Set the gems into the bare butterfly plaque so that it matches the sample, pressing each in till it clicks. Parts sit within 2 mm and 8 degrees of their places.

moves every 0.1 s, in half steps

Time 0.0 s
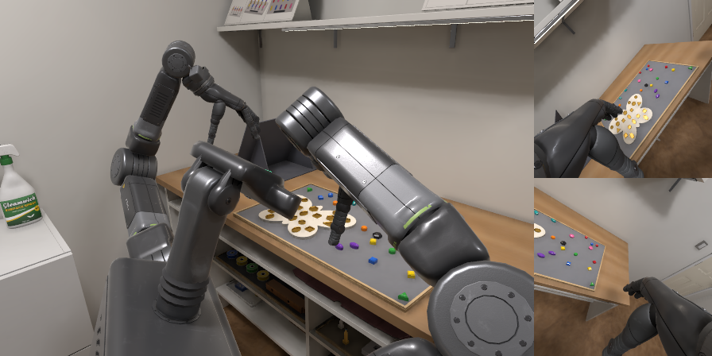C521 R538574387500600500594500534096t515488623i521606624m504606625r487607622l472604602e548558314 L478558481500600500406500466096t515512623i521394624m504394625r487393622l472396602e413574479

R500498497 L498498496
B504502505
B514506518
L501498501 B528511536
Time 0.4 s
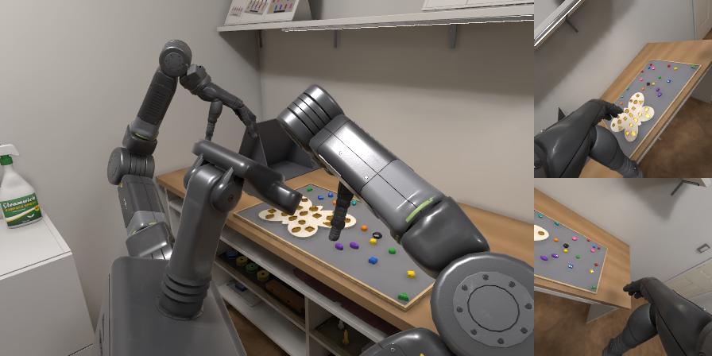C521 R539574393500600500593500537096t515488623i521606624m504606625r487607622l472604602e550558318 L475557484500600500407501463096t515512623i521394624m504394625r487393622l472396602e412574481

R503502506 B540516551
B548521561
B551523566
B550522565
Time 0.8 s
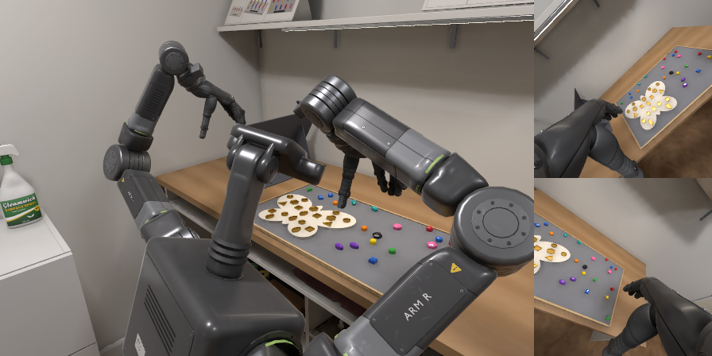C521 R546575428500600499584501554096t515488623i521606624m504606625r487607622l472604602e568558353 L467558506500600499415500447096t515512623i521394624m504394625r487393622l472396602e405574489

B546520560
B537516548
B524511532
B511505514
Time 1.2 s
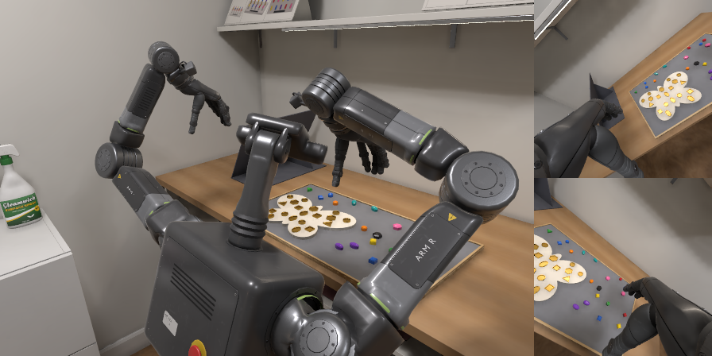C521 R546574452500600499577501564096t515488623i521606624m504606625r487607622l472604602e579558384 L457558520500600499423500436096t515512623i521394624m504394625r487393622l472396602e397574495

hold
hold
hold
hold
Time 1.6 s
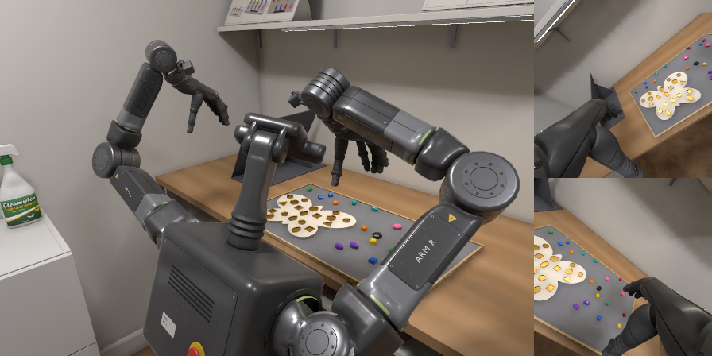C521 R545574451500600500577500564096t515488623i521606624m504606625r487607622l472604602e579558385 L457558518500600500423500436096t515512623i521394624m504394625r487393622l472396602e397574496

hold
hold
hold
L498496496
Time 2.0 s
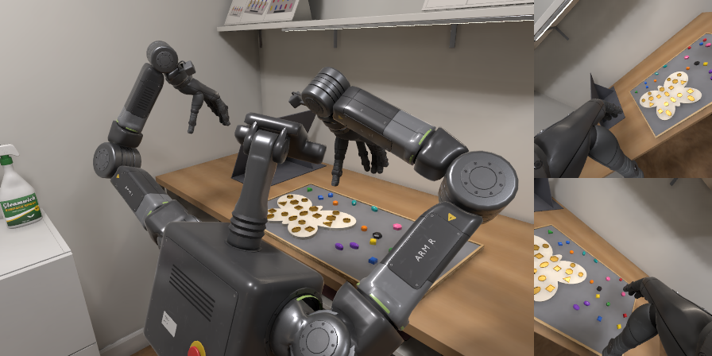C521 R546574451500600500577500564096t515488623i521606624m504606625r487607622l472604602e579558386 L457558519500600500423500436096t515512623i521394624m504394625r487393622l472396602e397574496

R500498497
L500502500
L497506500499498499500
L493508502499496499500e491512497
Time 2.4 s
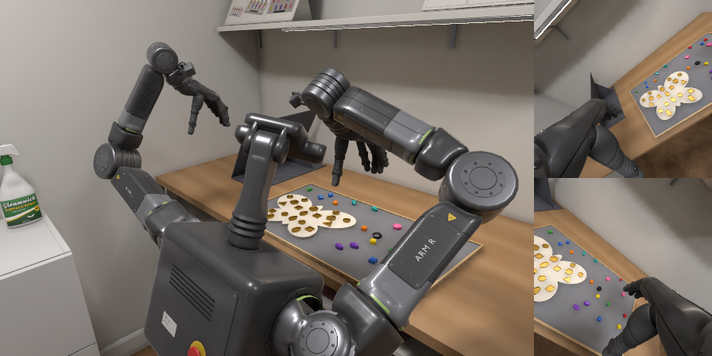C521 R546574451500600500577500564096t515488623i521606624m504606625r487607622l472604602e579558386 L457559519501600499423500436096t515512623i521394624m504394625r487393622l472396602e397575496

L490512502499496499500e487514496
L490516502499496499500e486516495
R500498497 L490520504498494496500e486522498
L490524507497494494500e486528500
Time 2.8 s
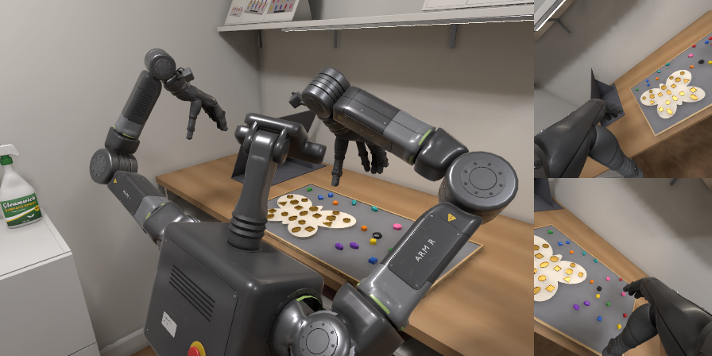C521 R546574451500600500577500564096t515488623i521606624m504606625r487607622l472604602e579558386 L455563521503600498426501433096t515512623i521394624m504394625r487393622l472396602e394578495

L492528506496494496500e486530500
L493532504496496496500e486532500
L497536506496496496500e487536502
L503538506494498494500e490538504
